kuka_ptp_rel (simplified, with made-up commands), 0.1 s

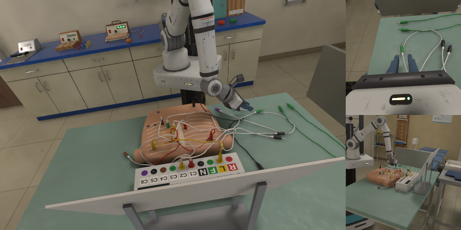R joints -45 43 125 89 49 16, 257 433 835, -44 62 -65, 82 57 -1, 24. Torso joints 499. Base. Camera 992 486 1374, -67 -41 -62, -42 90 -14

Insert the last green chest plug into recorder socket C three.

PTP_REL {A1 -0.97, A2 0.19, A3 -0.30, A4 0.41, A5 -0.42, A6 -0.01}
